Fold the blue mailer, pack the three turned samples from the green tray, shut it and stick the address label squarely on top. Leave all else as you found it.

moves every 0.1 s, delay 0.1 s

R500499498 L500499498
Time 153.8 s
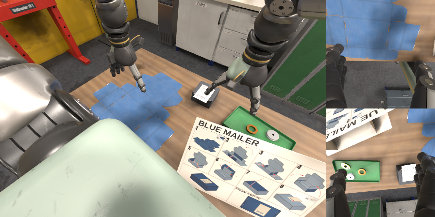C554 R554591326500600500426500567126t500425645i523574647m500574647r477574647e583503257 L466597354500600500575500433126t500576645i523426647m500426647r477426647e406498317 E542554

B500502500
B498506500
B496511501
B494517501
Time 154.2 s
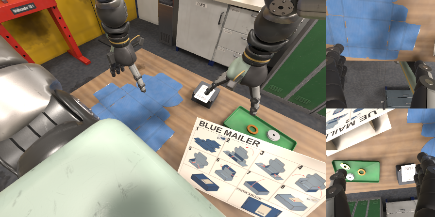C554 R554591326500600500426500567126t500425645i523574647m500574647r477574647e583503257 L465597354499600500575501433126t500576645i523426647m500426647r477426647e405498317 E542554

B493523502
B491528502
B489533502
B487538502
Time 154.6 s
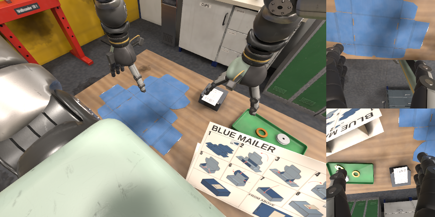C554 R554591326500600500426500567126t500425645i523574647m500574647r477574647e584503257 L465597354499600500575500433126t500576645i523426647m500426647r477426647e407498317 E542554

B486542503
B485547503
B484550503
B482554503
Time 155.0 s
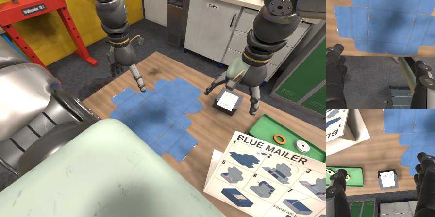C554 R554591326500600500426500567126t500425645i523574647m500574647r477574647e585503256 L465597354499600500575500433126t500576645i523426647m500426647r477426647e408498316 E542554

B481557504
B481560504
B481561504
B479563504
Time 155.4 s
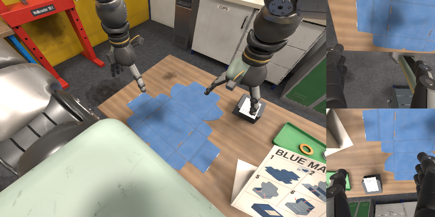C554 R554591326500600500426500567126t500425645i523574647m500574647r477574647e586503256 L465597354500600500575500433126t500576645i523426647m500426647r477426647e409498316 E542554

B479563504
B479563504
B479564504
B479564504
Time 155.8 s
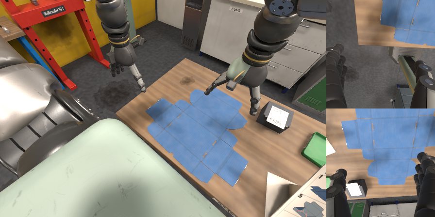C554 R554591325500600500426501567126t500425645i523574647m500574647r477574647e587503255 L466597354500600500575500433126t500576645i523426647m500426647r477426647e410498316 E542554

B480563504
B480561505
B481559504
B481556503
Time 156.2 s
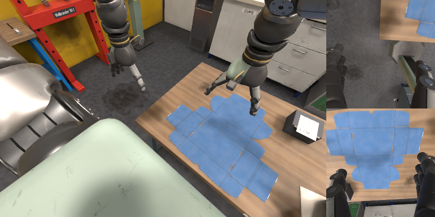C554 R555591325500600500426501567126t500425645i523574647m500574647r477574647e587503255 L466597354500600500575500433126t500576645i523426647m500426647r477426647e409498316 E542554

B482553503
B484549504
B485546503
B486542503
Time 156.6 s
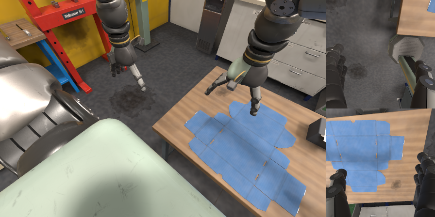C554 R555591325500600500426500567126t500425645i523574647m500574647r477574647e586503256 L466597354500600500575500433126t500576645i523426647m500426647r477426647e409498316 E542554

B488537502
B490533502
B491528502
B493522502
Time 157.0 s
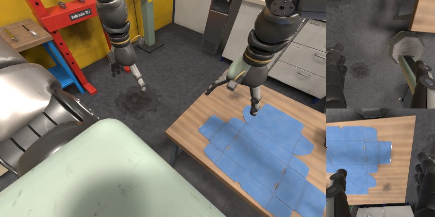C554 R555591325500600500426501567126t500425645i523574647m500574647r477574647e586503256 L466597354500600500575500433126t500576645i523426647m500426647r477426647e408498316 E542554

B495516501
B497511500
hold
hold
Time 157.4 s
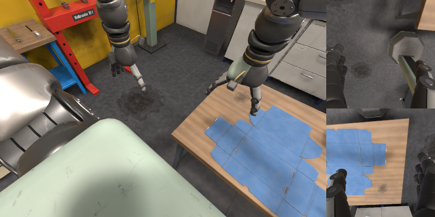C554 R555591325500600500426501567126t500425645i523574647m500574647r477574647e584503257 L466597354500600500575500433126t500576645i523426647m500426647r477426647e407498317 E542554

hold
hold
hold
hold
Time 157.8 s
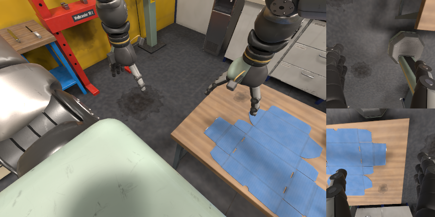C554 R554591325500600500426500567126t500425645i523574647m500574647r477574647e583503257 L466597354499600500575501433126t500576645i523426647m500426647r477426647e405498317 E542554

hold
hold
hold
R500500498 L500500498
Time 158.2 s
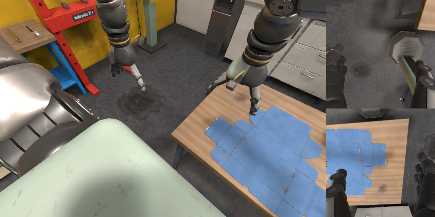C554 R554591325500600500426501567126t500425645i523574647m500574647r477574647e583503257 L466597354500600500575500433126t500576645i523426647m500426647r477426647e406498317 E542554

R500506498e498508502 L500506498e501507502
R499515499e498516502 L500514499e501516501
R500521499e498522502 L500520499e501521501
R500521499e499522501 L500521499e501522502
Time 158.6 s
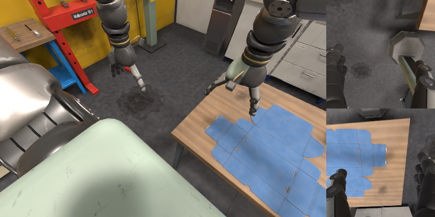C554 R554591326500600500426501567126t500425645i523574647m500574647r477574647e583502257 L466597354500600500575500433126t500576645i523426647m500426647r477426647e406497318 E542554

R500519498e499521501 L500519498e501521501
R500512497e499515501 L500512498e501515500
hold
R500499498
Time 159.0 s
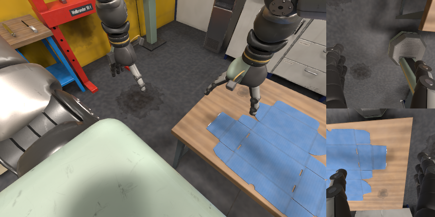C554 R554591325500600500426500567126t500425645i523574647m500574647r477574647e583502257 L466597354500600500575500433126t500576645i523426647m500426647r477426647e406497317 E542554

hold
hold
hold
E495500
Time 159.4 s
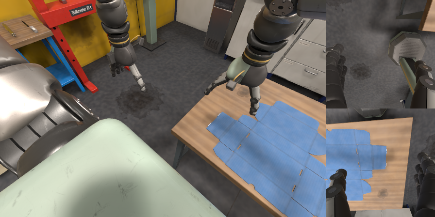C554 R554591325500600500426500567126t500425645i523574647m500574647r477574647e583503257 L466597354500600500575500433126t500576645i523426647m500426647r477426647e406498317 E542554

E474502
E442505
E409509
E386511
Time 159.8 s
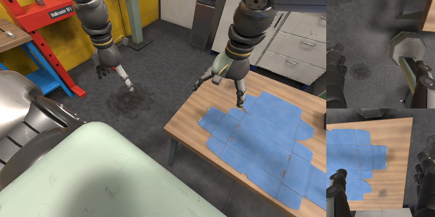C555 R540591333500600500417500556126t500425645i523574647m500574647r477574647e579502269 L449597348500600500583500445126t500576645i523426647m500426647r477426647e395498303 E534555

E380511
E392510
E421507
hold
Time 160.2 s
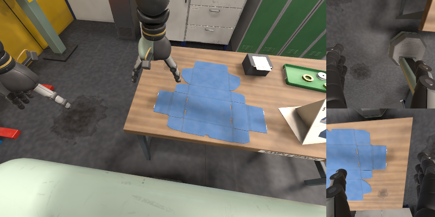C557 R488590341500600500400500510126t500425645i523574647m500574647r477574647e552502303 L400596311500600500600500491126t500576645i523426647m500426647r477426647e374497246 E506557

hold
hold
hold
hold
hold
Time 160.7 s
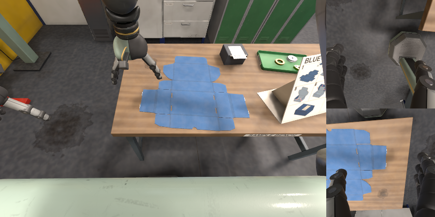C558 R477590339500600500400500499126t500425645i523574647m500574647r477574647e544501308 L392596300500600500600500501126t500576645i523426647m500426647r477426647e373497233 E499558

hold
R512502503501491499500t500503500i500497500m500497500r500497500
R524504507503481497500t500506500i500494500m500494500r500494500
R536506511504472495500t500509500i500491500m500491500r500491500
R543506514505466494500t500510500i500490500m500490500r500490500
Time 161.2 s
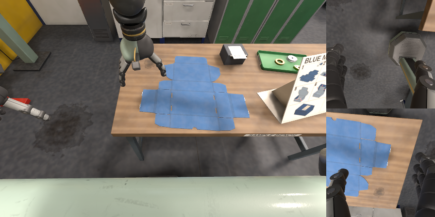C558 R484591342503600503402504480122t500429645i523569647m500569647r477569647e547500308 L392596300500600500600500501126t500576645i523426647m500426647r477426647e373497233 E499558

R543505514504465494500t500509500i500490500m500490500r500490500e519487492
R540502513504468494500t500508499i500490499m500490499r500490499
R532500510504474495500t500506499i500489499m500489499r500489499
R525499508503480496500t500506500i500489500m500489500r500489500
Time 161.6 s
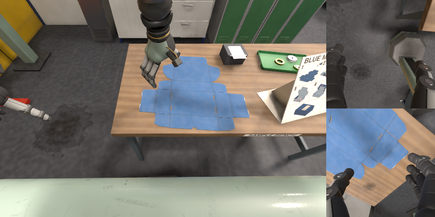C558 R501593348508599512424514436098t500440645i523555647m500555647r477555647e556495305 L392596300500600500600500501126t500576645i523426647m500426647r477426647e373497233 E499558

R527500509503478496500t500507500i500489500m500489500r500489500
R534503512504472495500t500508499i500494500m500494500r500494500
R542507515505466494500t500509499i500496500m500496500r500496500
R546512516505463493500t500509500e537505498
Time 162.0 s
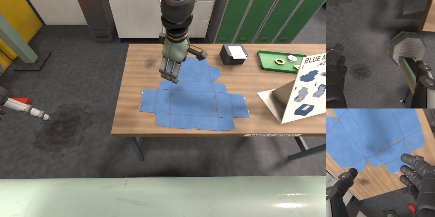C558 R514594354509597521455523414079t500447645i523545646m500545646r477545646e564492302 L392596300500600500600500501126t500576645i523426647m500426647r477426647e373497233 E499558

R546515516505462493500t500505501i500494500m500494500r500494500e550521506
R546518516505462493500t500499500i500499500m500499500r500499500e555529506
R545521517505463493500t500501500e555532502
R544522516505464494500t500503500i500499500m500499500r500499500e556538499
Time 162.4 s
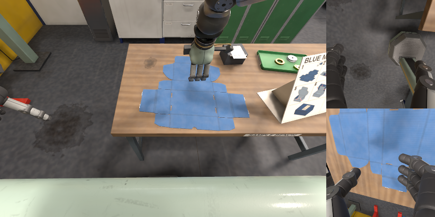C558 R534602362504595532511531406072t500452645i523541646m500541646r477541646e585499303 L392596300500600500600500501126t500576645i523426647m500426647r477426647e373497233 E499558

R543524515505464494500t500515499i500494500m500494500r500494500e555541495
R543525515505465494500t500501500i500501500m500501500r500501500e551545491
R542526516505466494500t500499500e547548487
R542528516505466494500e540543484
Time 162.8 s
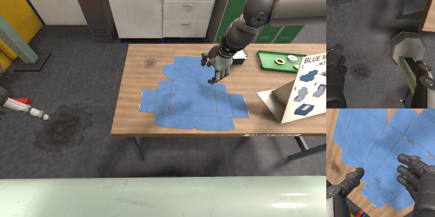C558 R552613369494593537560533427064t500458645i523540647m500540647r477540647e608516300 L392596300500600500600500501126t500576645i523426647m500426647r477426647e372497233 E499558

R540529515506467494500e531536484
R539530515506467494500e524530485
R538531514505468494500e515523490
R536531514504469494500e510524495
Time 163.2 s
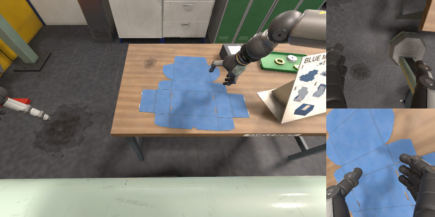C558 R569626376483591537590530467069t500456645i523543646m500543646r477543646e623532294 L392596300500600500600500501126t500576645i523426647m500426647r477426647e372497233 E499558

R531526512504474495500e506521498
R525521509504479496500e502515501
R513510505503488498500
hold
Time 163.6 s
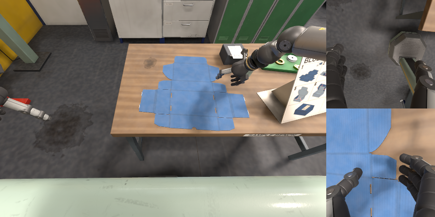C558 R581638381476591534597525503069t500456645i523543646m500543646r477543646e625541292 L391596300499600500600501501126t500576645i523426647m500426647r477426647e372497232 E499558

hold
hold
hold
R500500499
hold
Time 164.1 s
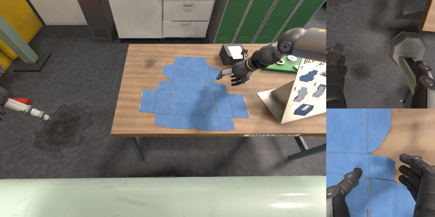C558 R581638381476591535597524504069t500456645i523543646m500543646r477543646e626542292 L392596300500600500600500501126t500576645i523426647m500426647r477426647e372497233 E499558

R500499498
hold
hold
hold
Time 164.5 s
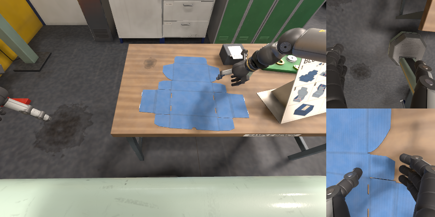C558 R581638381476591535597524504069t500456645i523543646m500543646r477543646e626542292 L392596300500600500600500501126t500576645i523426647m500426647r477426647e372497233 E499558

hold
L500501499501499499500
L500503499502498497500
L499506500502496495500
L499509501503495493500e488520493
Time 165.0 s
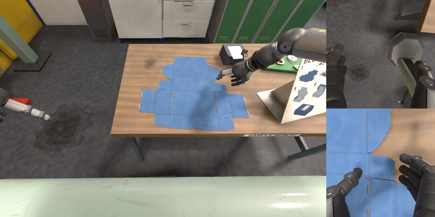C558 R581638381476591535597525504069t500456645i523543646m500543646r477543646e626542292 L392597301502600501600497504126t500576645i523426647m500426647r477426647e371498231 E499558

L501513503503494491500e483528492
L504516504504493489500e482533493
L507519506504493488500e481537494
L512522508504494487500e481541497
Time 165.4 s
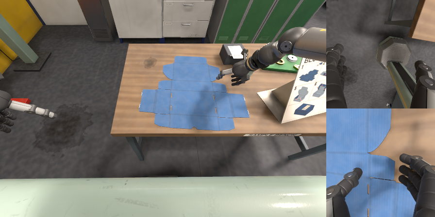C558 R581637381476591535597525504069t500456645i523543646m500543646r477543646e626542292 L393603303517598508598482513126t500576645i523426647m500426647r477426647e365509227 E499558

R500500499 L518524511503495486500e481545502
L524525514503496485500e483548507
L530525516502498485500e485550513
L535524517501500486500e488548519
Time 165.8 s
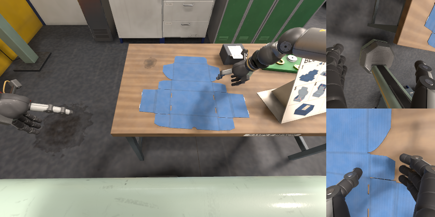C558 R581638381476591535597524504069t500456645i523543646m500543646r477543646e626542292 L402614309537592514590460518126t500576645i523426647m500426647r477426647e357528227 E499558

L541523518501502488500e492545526
L545520518500503489500e495542532
L546517517500504490500e500536534
L545514515500505492500e502531536
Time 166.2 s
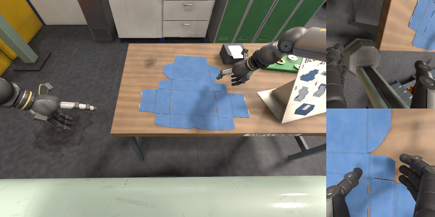C558 R581637381476591535597524504069t500456645i523543646m500543646r477543646e626542292 L421623317554583512582444515126t500576645i523426647m500426647r477426647e353547238 E499558

L543512512500506495500e505525537
L540510511500507497500e507516539
L536508509500507498500e508510537
L530506507500506499500e509509531
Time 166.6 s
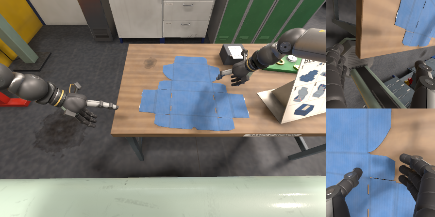C558 R581638381476591535597524504069t500456645i523543646m500543646r477543646e626541292 L439629323561579506578438507126t500576645i523426647m500426647r477426647e355558254 E499558

L524504504500505500500e508505524
L518503502500504500500e507502519
L513502502e506503516
L507501500500501501500e504501510
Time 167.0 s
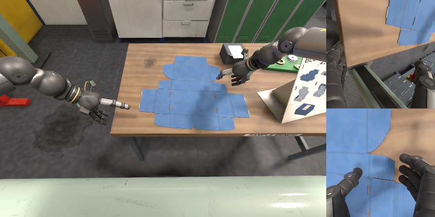C558 R581637381476591535597525504069t500456645i523543646m500543646r477543646e626542291 L449630325562579501578438502126t500576645i523426647m500426647r477426647e358560265 E499558

L502501499e502500505
hold
hold
hold
hold
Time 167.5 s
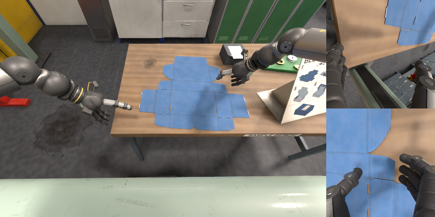C558 R581638381476591535597525504069t500456645i523543646m500543646r477543646e626542292 L450631325561579501579439502126t500576645i523426647m500426647r477426647e359561267 E499558

hold
L500498498
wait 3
R500507497
R500514495
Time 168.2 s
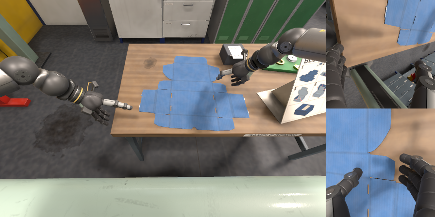C558 R581638381476591535597525504069t500456645i523543646m500543646r477543646e626542292 L450631325561579501579439502126t500576645i523426647m500426647r477426647e359560267 E499558

R500516495500501500500
R500514496500501500500
R499513497
R499510499
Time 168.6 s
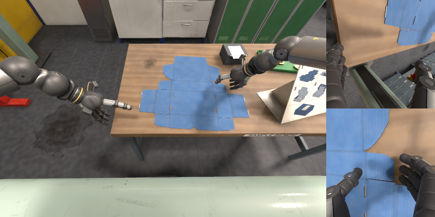C558 R581644379476591535597524503069t500456645i523543646m500543646r477543646e626545292 L450631325561579501579439502126t500576645i523426647m500426647r477426647e359560267 E499558

R499505499
hold
hold
Rr500501501
